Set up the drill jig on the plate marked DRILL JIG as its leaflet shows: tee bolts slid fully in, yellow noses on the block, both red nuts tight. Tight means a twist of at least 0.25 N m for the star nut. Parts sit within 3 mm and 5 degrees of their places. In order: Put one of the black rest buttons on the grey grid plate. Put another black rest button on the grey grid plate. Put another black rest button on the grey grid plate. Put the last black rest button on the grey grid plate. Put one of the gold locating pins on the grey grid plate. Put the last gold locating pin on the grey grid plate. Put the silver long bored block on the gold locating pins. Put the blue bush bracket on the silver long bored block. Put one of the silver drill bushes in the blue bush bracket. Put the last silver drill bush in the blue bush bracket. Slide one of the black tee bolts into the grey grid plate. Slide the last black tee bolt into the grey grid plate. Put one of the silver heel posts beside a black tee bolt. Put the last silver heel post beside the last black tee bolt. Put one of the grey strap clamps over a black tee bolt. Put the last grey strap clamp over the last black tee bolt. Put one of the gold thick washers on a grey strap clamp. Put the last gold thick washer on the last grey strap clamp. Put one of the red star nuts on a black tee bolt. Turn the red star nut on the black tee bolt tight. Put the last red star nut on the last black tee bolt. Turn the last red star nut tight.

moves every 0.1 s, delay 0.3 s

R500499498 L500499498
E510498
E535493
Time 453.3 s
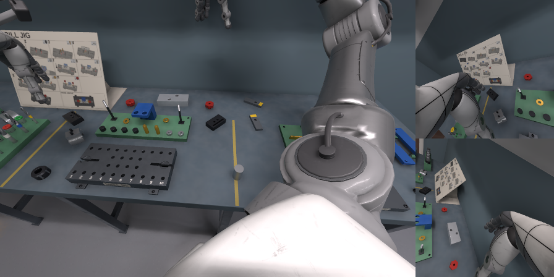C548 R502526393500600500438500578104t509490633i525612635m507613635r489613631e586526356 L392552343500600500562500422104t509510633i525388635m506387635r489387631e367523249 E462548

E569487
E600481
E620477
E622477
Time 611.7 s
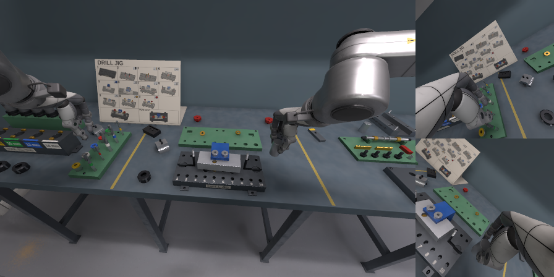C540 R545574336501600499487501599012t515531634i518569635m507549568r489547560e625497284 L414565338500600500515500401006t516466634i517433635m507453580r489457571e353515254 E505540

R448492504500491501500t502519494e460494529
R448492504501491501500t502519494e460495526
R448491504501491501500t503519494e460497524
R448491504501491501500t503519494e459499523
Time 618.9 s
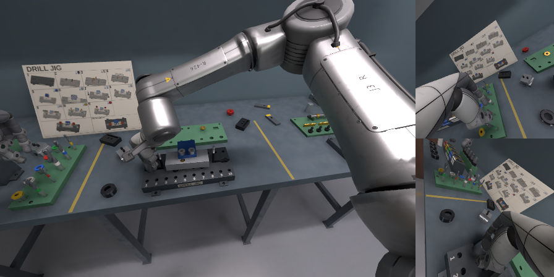C541 R451597334501600500424501565021t514525634i516577635m507546578r489544571e548509336 L390565314500600500538500408006t516466634i517433635m507453580r489457571e351515218 E491541

R513458502500506500500
R526461506500509500500
R539469510500511500500
R550481513499512500500e543487490
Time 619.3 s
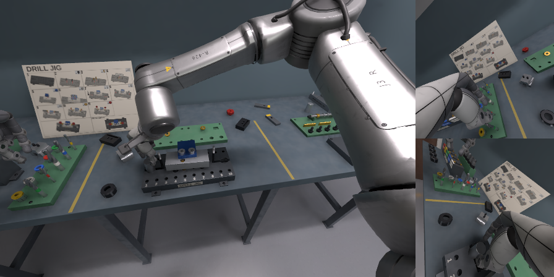C541 R452589334501600500425501566021t514525634i516577635m507547580r489544571e550505335 L390565314500600500538500408006t516466634i517433635m507453580r489457571e351515218 E491541

R554489514499512500500e545491489
R556494514500513499500
R556496514500513499500
R555497515500512499500
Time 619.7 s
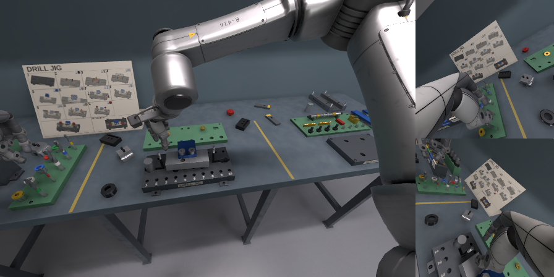C541 R469576339500600499437500578021t514525634i516577635m507547580r489544571e570496329 L390565315500600500538500408006t516466634i517433635m507453580r489457571e351515218 E491541

R556497515500512499500
R556497515500513499500e543502481
R556497515500513499500e542501478
R555497514500512499500e540505478
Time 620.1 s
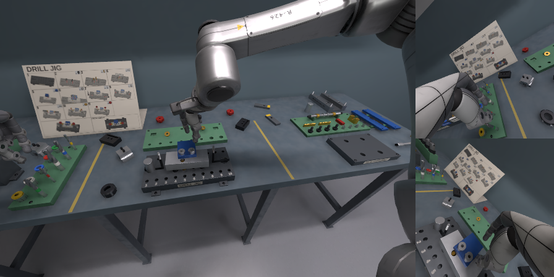C541 R492574346499600500452500588021t514525634i516577635m507547580r489544571e590496323 L390565314500600500538500408006t516466634i517433635m507453580r489457571e351515218 E491541

R556497514499512499500e541507476
R556497515499512499500e538509475
R556497515500513500500e535509474
R555497514500513500500
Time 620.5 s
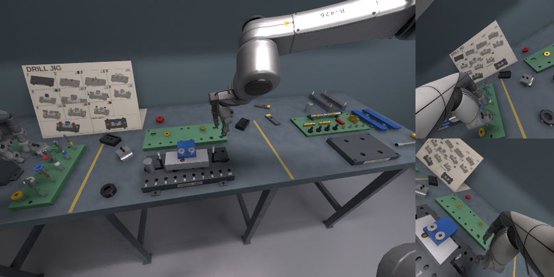C541 R515573352500600500469500595021t514525634i516577635m507547580r489544571e608498313 L390565314500600500538500408006t516466634i517433635m507453580r489457571e351515218 E491541

R555496514500513499500
R556496515500512499500
R555496515501512499500
R555497515500513499500
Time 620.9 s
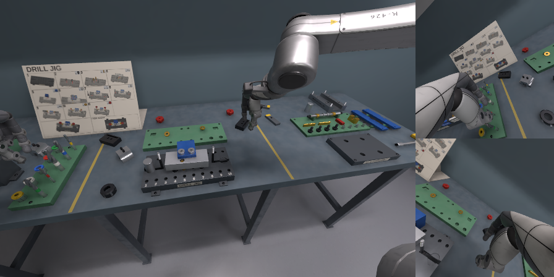C541 R538572359499600499487501599021t514525634i516577635m507547580r489544571e623503301 L390565315500600500538500408006t516466634i517433635m507453580r489457571e351515218 E491541

R554496514500513499500e516506478
R554496514500512499500
R554496514501512499500
R555497515501512500500
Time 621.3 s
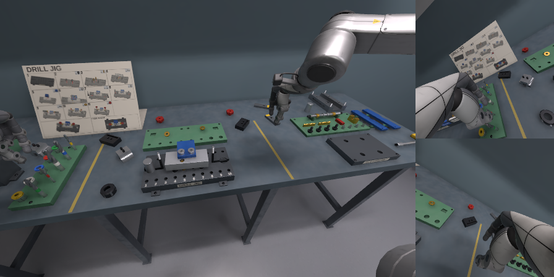C541 R561570366499600499506501600021t514525634i516577635m507547580r489544571e633507290 L390565315500600500538500408006t516466634i517433635m507453580r489457571e351515218 E491541

R554496515500512500500
R554496514500513499500
R554496514501513499500
R554496515501512499500
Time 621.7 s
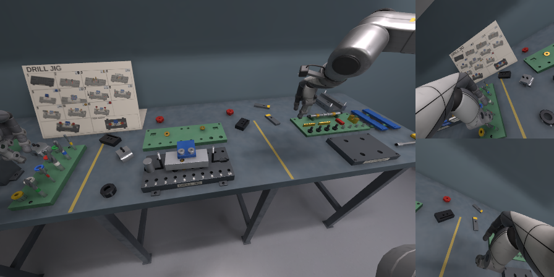C541 R581569372499600500521501598021t514525634i516577635m507547580r489544571e637510284 L390565315500600500538500408006t516466634i517433635m507453580r489457571e351515218 E491541

R554496515500512499500
R553496515500513499500e499499501
R553496515501513499500e498498503
R553495515501512499500
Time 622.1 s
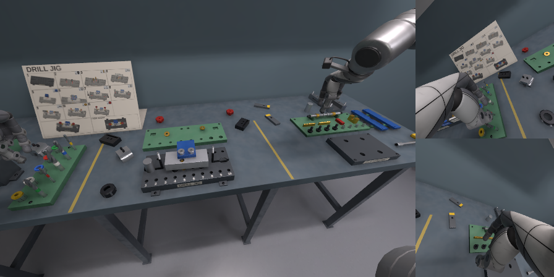C541 R604568378499600499538501592021t514525634i516577635m507547580r489544571e640513279 L390565315500600500538500408006t516466634i517433635m507453580r489457571e351515218 E491541

R553496514501512499500
R547496513501511499500
R539496510501508499500
R524497506501505499500
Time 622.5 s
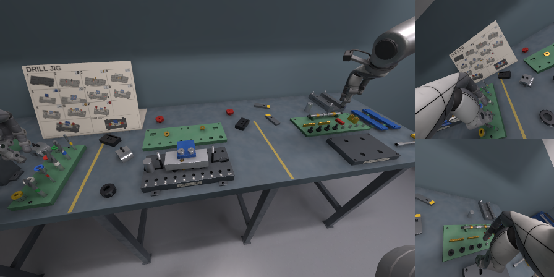C541 R630566386499600499556502583021t514525634i516577635m507547580r489544571e640513281 L390565315500600500538500408006t516466634i517433635m507453580r489457571e350515218 E491541

R509498502
hold
R498498500
hold
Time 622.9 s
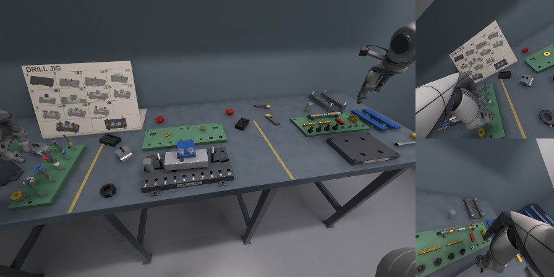C541 R645565389499600500565501576021t514525634i516577635m507547580r489544571e639513283 L390565315500600500538500408006t516466634i517433635m507453580r489457571e350515218 E491541

B505500500
B516499501
B527499502
B531499503
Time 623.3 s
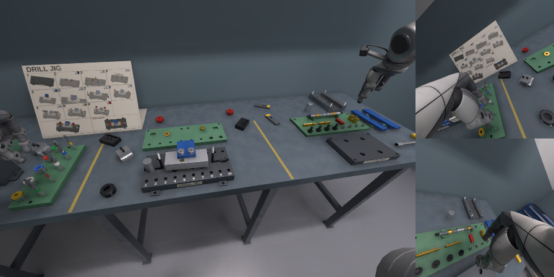C541 R644565390499600500565500576021t514525634i516577635m507547580r489544571e639513284 L390565315500600500538500408006t516466634i517433635m507453580r489457571e350515219 E491541

B525499502
hold
hold
hold
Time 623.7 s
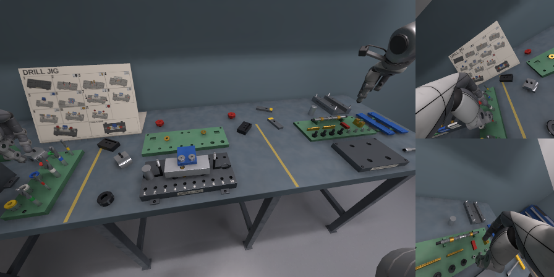C541 R644566390499600500565501576021t514525634i516577635m507547580r489544571e638513284 L390565315500600500538500408006t516466634i517433635m507453580r489457571e350515219 E491541

hold
hold
hold
hold
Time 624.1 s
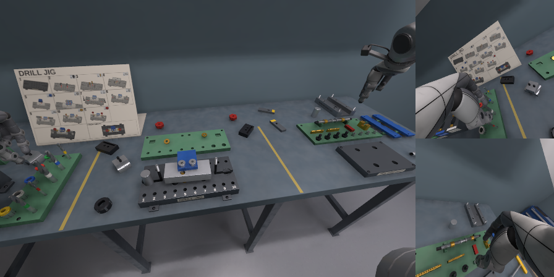C541 R645564390499600501565500576021t514525634i516577635m507547580r489544571e639514284 L390564314500600501538501408006t516466634i517433635m507453580r489457571e350515219 E491541

hold
hold
hold
R499499502t500499500
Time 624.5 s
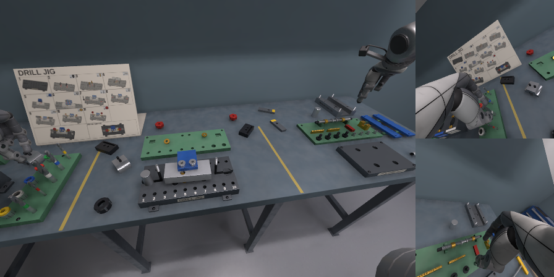C541 R644566390499600500565501576021t514525634i516577635m507547580r489544571e639513283 L390565315500600500538500408006t516466634i517433635m507453580r489457571e350515218 E491541

R498497511t500498500i500502500
R496496521
R494502532i500501500
R493511539
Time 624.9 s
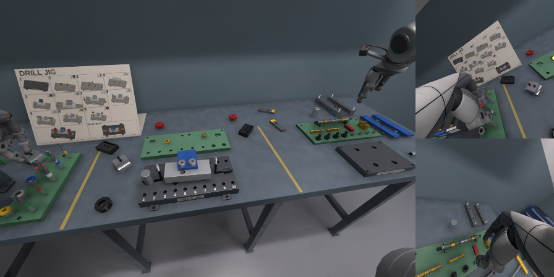C541 R644565390499600500565500576021t514525634i516577635m507547580r489544571e639513284 L390565315500600500538500408006t516466634i517433635m507453580r489457571e350515218 E491541

R493518542
R494521541501501499500
R494525538
R494528536
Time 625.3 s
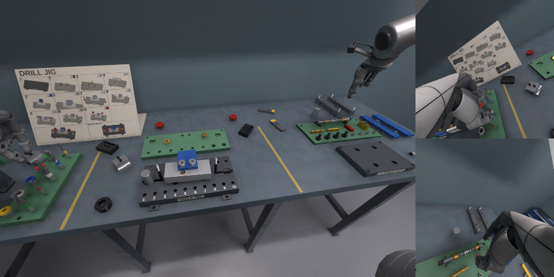C541 R642567403499600499565501576024t514523634i516579635m507547580r489544571e632514296 L390565315500600500538500408006t516466634i517433635m507453580r489457571e350515218 E491541

R495534530501500499500
R497537523
R498534513
R499526505
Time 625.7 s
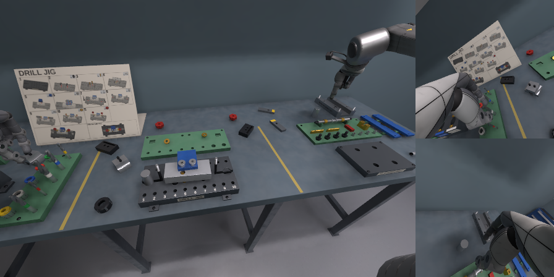C541 R639579421499600499565501576024t514523634i516579635m507547580r489544571e619524317 L390565314500600500538500408006t516466634i517433635m507453580r489457571e351515218 E491541

R500514500
hold
hold
hold
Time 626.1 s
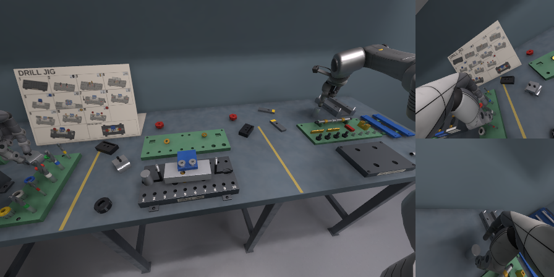C541 R639592427500600499565501576024t514523634i516579635m507547580r489544571e616531321 L390565314500600500538500408006t516466634i517433635m507453580r489457571e351515217 E491541

hold
hold
R498499498
hold
R499498498
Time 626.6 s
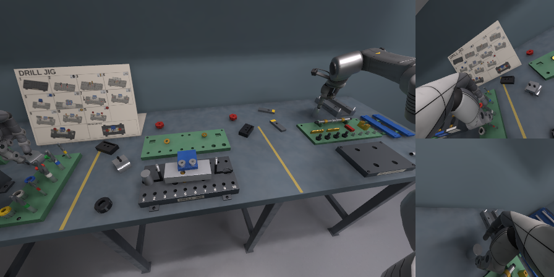C541 R639593427500600500565500576024t514523634i516579635m507547580r489544571e616531321 L390565314500600500538500408006t516466634i517433635m507453580r489457571e351515218 E491541

hold
hold
R501506500
R502513501
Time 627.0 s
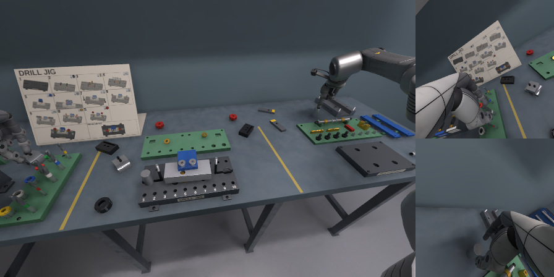C541 R639593427500600500565500576024t514523634i516579635m507547580r489544571e616531321 L390565314500600500538500408006t516466634i517433635m507453580r489457571e351515218 E491541

R502518500
R501518499
R500514499
R499510499
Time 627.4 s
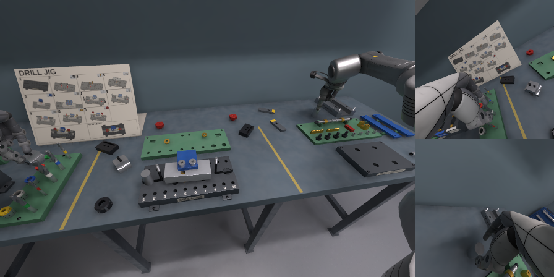C541 R639598427500600500565500576024t514523634i516579635m507547580r489544571e616534322 L390565314500600500538500408006t516466634i517433635m507453580r489457571e351515218 E491541

R499505498
R500501498
hold
Rt500502500i500499500
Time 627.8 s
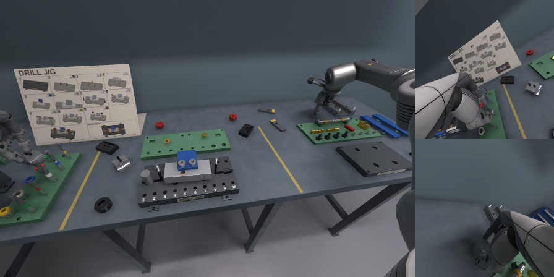C541 R639603427500600500565500576024t514523634i516579635m507547580r489544571e615536322 L390565314500600500538500408006t516466634i517433635m507453580r489457571e351515218 E491541

Rt501505500i500495500
hold
Rt501504500i500495500
Rt501503500i500495500
Rt501503500i500495500
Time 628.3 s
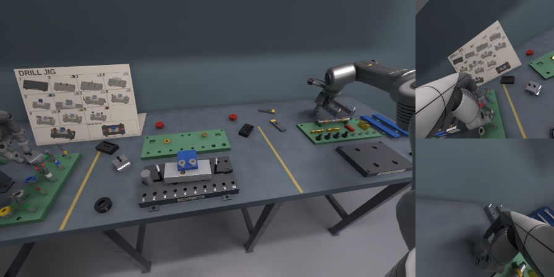C541 R639603427500600500565500576019t515526634i517576635m507547580r489544571e616536322 L390565314500600500538500408006t516466634i517433635m507453580r489457571e351515218 E491541

Rt501503500i500495500
Rt500499500i500499500
Rt501506499i501493498m500500499r500500499
Rt501513497i502487496m500500496r500500497
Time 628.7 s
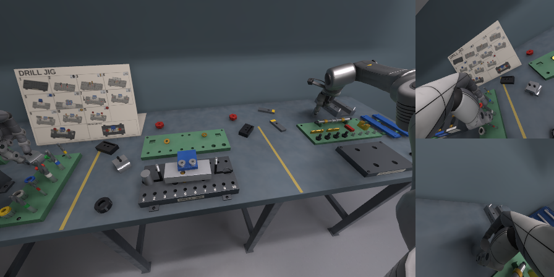C541 R639603427500600500565500576013t515529634i517571636m507547580r489544571e616537322 L390565314500600500538500408006t516466634i517433635m507453580r489457571e351515218 E491541

Rt501518495i502483494
Rt501517495m500500496r500500497
Rt501518495i502483495m500500497r500500497
Rt501518495i503482495m500500497r500500497
Rt501519494m500500497r500501497
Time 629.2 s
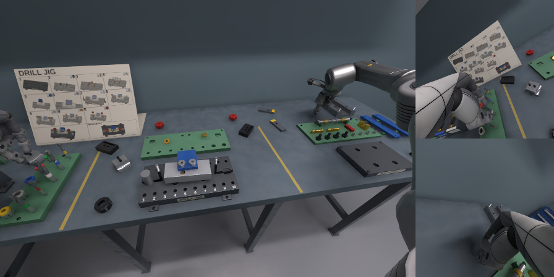C541 R639603427500600500565500576011t515531634i517569635m507547577r489544568e616536322 L390565314500600500538500408006t516466634i517433635m507453580r489457571e350515218 E491541

R499498499t501519494i503481494m500500497r500501497
R499494499t501519494m500500497r500501497
R499488498t501519494m500500497r500501497
R499473498t501519494m500500497
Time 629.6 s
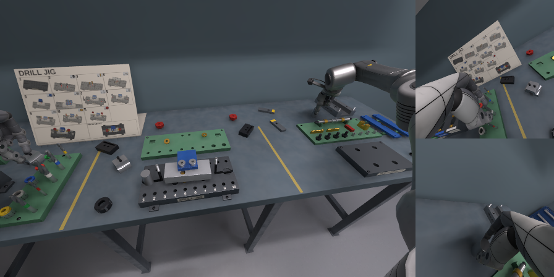C541 R639603427500600500565500576011t515531634i517569635m507547572r489545564e616536322 L390565314500600500538500408006t516466634i517433635m507453580r489457571e350515218 E491541

R497458497t501519494m500501498r500501498
R494447494t501519494m500501498r500501499
R490443491t501519494m500501499e499470493
R483445486t501519494e501466488
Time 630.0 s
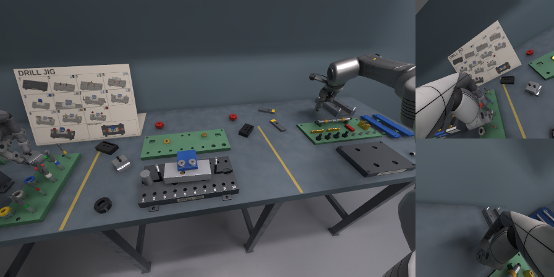C541 R639596427500600500565500576011t515531634i516569635m507547569r489546561e616534321 L390565314500600500538500408006t516466634i517433635m507453580r489457571e350515217 E491541

R475451480t501519494
R466463473t501519494
R460474468t501519494
R455486465t501519494
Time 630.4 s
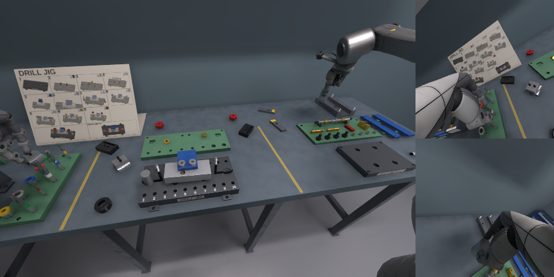C541 R632572422500600501565499576011t515531634i516569635m507548568r489547560e618517314 L390565314500600500538500408006t516466634i517433635m507453580r489457571e351515218 E491541

R454494464t501519494
R453498464t500519494
R453498464t500519494e502488489
R453498463t500519494
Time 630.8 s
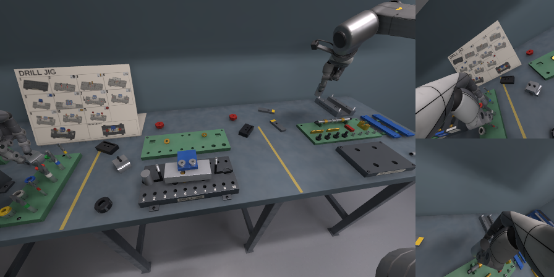C541 R617565410501600501565499576011t515531634i516569635m507548568r489547560e623510306 L390565314500600500538500408006t516466634i517433635m507453580r489457571e350515218 E491541

R453498463t500519494
R453498463t500519494
R453499464t500519494
R453499464t500519494
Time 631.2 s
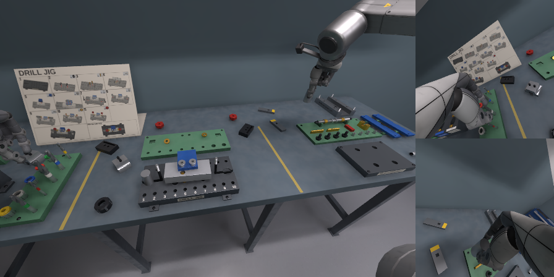C541 R598565395501600501565499576011t515531634i516569635m507548568r489547560e625505300 L390565314500600500538500408006t516466634i517433635m507453580r489457571e351515218 E491541

R453499463t500519494e488488506
R453498463t500519494e485486508
R453498463t500519494e482487511
R453498463t500519494e479488514
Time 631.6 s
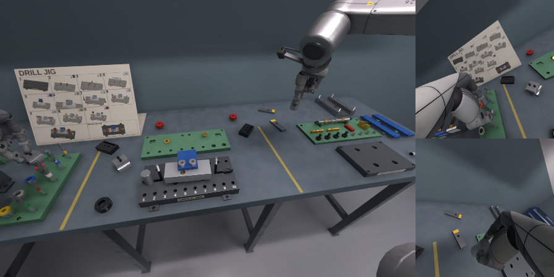C541 R576565378500600501565499576011t515531634i516569635m507548568r489547560e623501299 L390565314500600500538500408006t516466634i517433635m507453580r489457571e351515218 E491541

R453498464t500519494e476487515
R453499464t500519494e472486517
R454499464t500519494e468485518
R454499463t500519494e465485518
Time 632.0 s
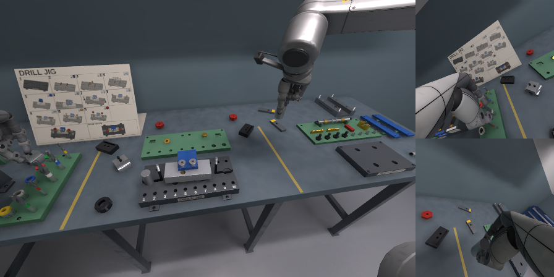C541 R559564365500600501565499576011t515531634i516569635m507548568r489547560e618496302 L390565315500600500538500408006t516466634i517433635m507453580r489457571e351515218 E491541

R454499463t500519494e461485518
R454502463t500519494e456486519
R455508464t500519494e452489520
R459521467t499519494
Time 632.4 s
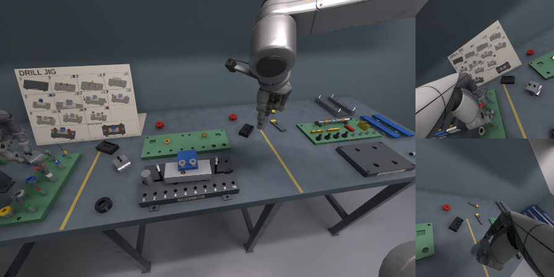C541 R538564348500600501565499576011t515531634i516569635m507548568r489547560e601488310 L390565314500600500538500408006t516466634i517433635m507453580r489457571e351515218 E491541

R466533473t499519494
R476544480t499519494
R485550487500500501500t499519494
R493546492t499519494e471522522
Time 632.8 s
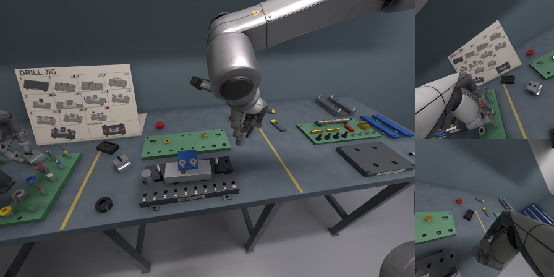C541 R522570337501600501565499576011t515531634i516569635m507548568r489547560e586485317 L390565315500600500538500408006t516466634i517433635m507453580r489457571e351515218 E491541

R498535496t499519494e481518515
R501518497t499519494
Rt499519494
Rt499519494
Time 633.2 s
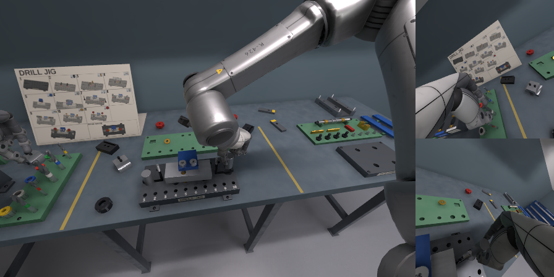C541 R516592332500600501566499576011t515531634i516569635m507548568r489547560e568495329 L390565314500600500538500408006t516466634i517433635m507453580r489457571e351515218 E491541

Rt499519494
Rt499519494i504480493
Rt499519494
R501499500t499519494
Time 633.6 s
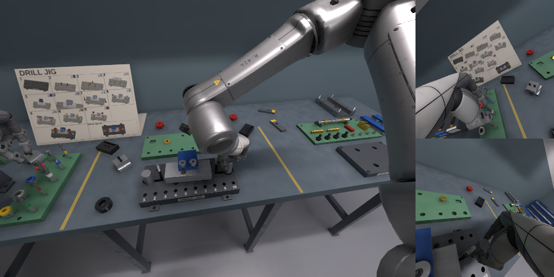C541 R516593332500600501565500576011t515531634i516569635m507548568r489547560e568496329 L390565314500600500538500408006t516466634i517433635m507453580r489457571e351515218 E491541

R502500500t499519494i502481493
Rt499519494
Rt499519494
Rt499519494
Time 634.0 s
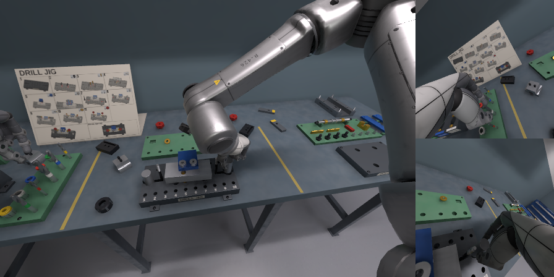C541 R516593332500600501565500576011t515531634i518569636m507548568r489547560e568496329 L390565314500600500538500408006t516466634i517433635m507453580r489457571e351515218 E491541

Rt499519494
R502499499499500500500t499519494
R502502499t499519494
R502504499499500500500t499519494
R502505500t499519494
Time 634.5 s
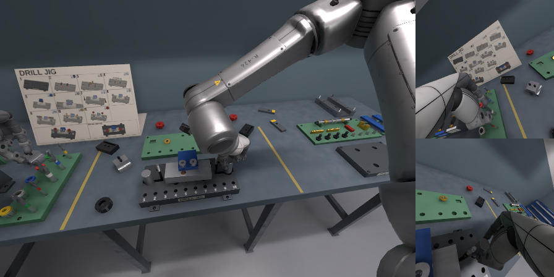C541 R517594332500600500565500576011t515531634i517569635m507548568r489547560e568496329 L390565314500600500538500408006t516466634i517433635m507453580r489457571e351515218 E491541

R501504500t499519494
R501504499t499519494
R501504499t499519494
Rt499519494
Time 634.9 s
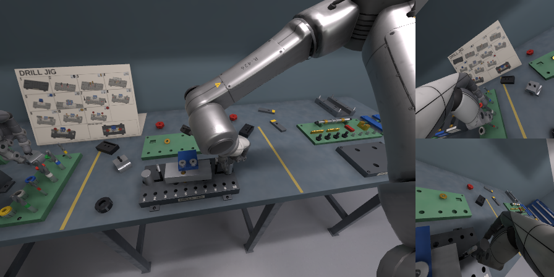C541 R517596332500600499565501576011t515531634i517569635m507548568r489547560e568498330 L390565314500600500538500408006t516466634i517433635m507453580r489457571e351515218 E491541

R501499499t499519494
Rt499520494
Rt499520494
Rt499520494
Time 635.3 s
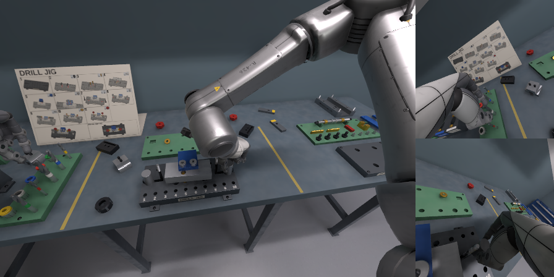C541 R517597332500600499565501576012t515531634i517568635m507548568r489547560e568499331 L390565315500600500538500408006t516466634i517433635m507453580r489457571e351515218 E491541

Rt499520494
Rt499520494
Rt499518495i502483495
Rt499508498i501492498
Rt500499500i501500500
Ri501500500
Ri500501500
Rt500499500
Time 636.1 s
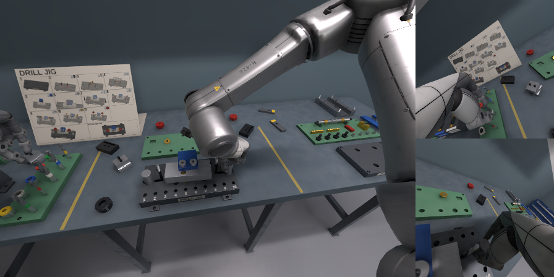C541 R517597332500600499565501576013t515530634i517569635m507548568r489547560e568498331 L390565315500600500538500408006t516466634i517433635m507453580r489457571e351515218 E491541

Rt500498500i500501500
Rt499495500i500505500m500499502r500499502
Ri500506500m500499506r500498505
Rt500498500m500498508r500497507
Rm500499508r500498507
Rm500500506r500499506
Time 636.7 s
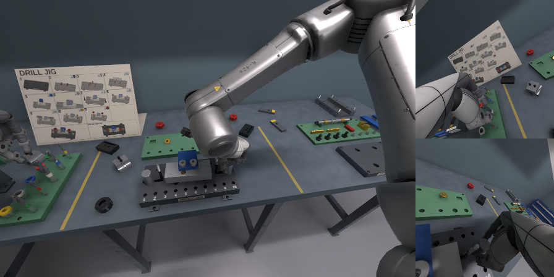C541 R517597332500600499565501576019t514526634i517573636m507548569r489546561e568498331 L390565315500600500538500408006t516466634i517433635m507453580r489457571e351515218 E491541

hold
Ri499500500m499501502
hold
R501490499m500500501
